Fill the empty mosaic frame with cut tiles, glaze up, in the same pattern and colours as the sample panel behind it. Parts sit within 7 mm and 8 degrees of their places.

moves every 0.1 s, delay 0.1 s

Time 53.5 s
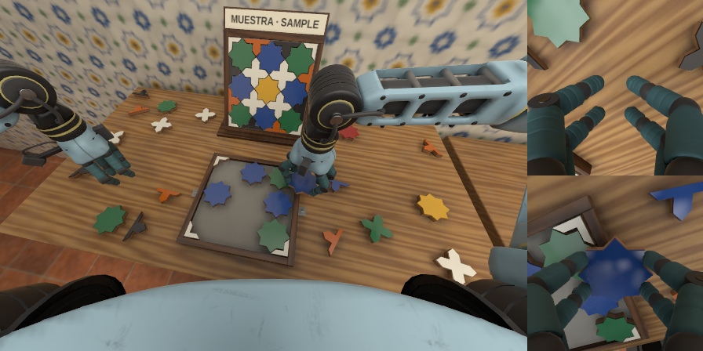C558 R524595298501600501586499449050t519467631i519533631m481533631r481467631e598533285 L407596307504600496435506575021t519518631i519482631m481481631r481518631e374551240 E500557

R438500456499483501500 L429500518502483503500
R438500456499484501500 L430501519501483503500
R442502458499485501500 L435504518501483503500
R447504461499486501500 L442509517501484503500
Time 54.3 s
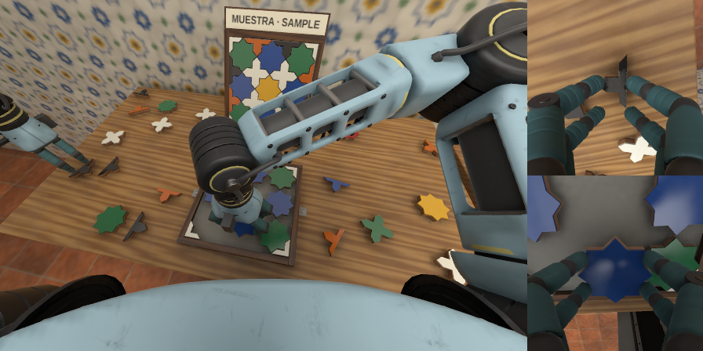C558 R490597275501600500598499479050t519467631i519533631m481533631r481467631e562529296 L369600318502600499413502549021t519518631i519482631m481481631r481518631e375551243 E500557

hold
hold
hold
hold
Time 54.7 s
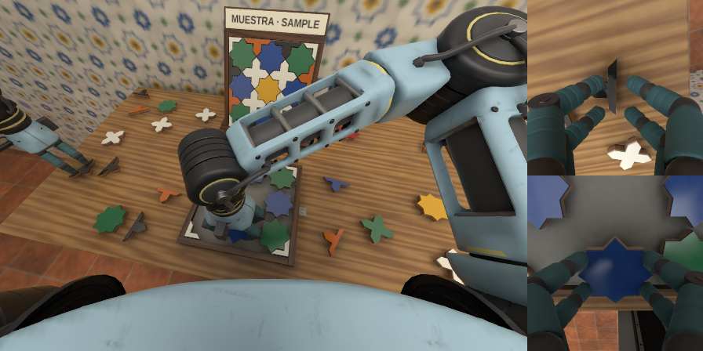C558 R487599273500600500598500482050t519467631i519533631m481533631r481467631e559530296 L367602319500600500412500547021t519518631i519482631m481481631r481518631e375551243 E500557

hold
R501500499 L502498499
R502500499 L503498499
hold
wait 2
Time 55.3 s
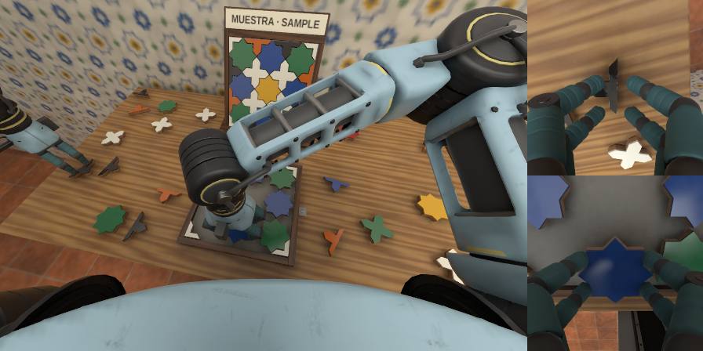C558 R487599273500600500598500482050t519467631i519533631m481533631r481467631e559530296 L368602319500600500412500547021t519518631i519482631m481481631r481518631e375551243 E500557

hold
R501505499 L501505498
R501511500 L502510497
R500514500 L502514497
R500513499 L501513498
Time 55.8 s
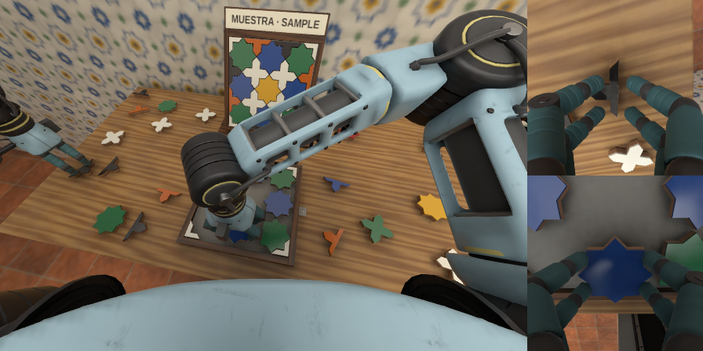C558 R487601273500600500598500481050t519467631i519533631m481533631r481467631e559531296 L368604319500600500412500547021t519518631i519482631m481481631r481518631e375551243 E500557

R501510499 L501510498
R501507499t500506499i500490498m500490498r500510498 L501506499t500496500i500505500m500505500r500495500
R501504499t500502500i500497500m500497500r500503500
Rt500499500i500501500m500501500r500499500 L501501499t500496500i500505500m500505500r500495500
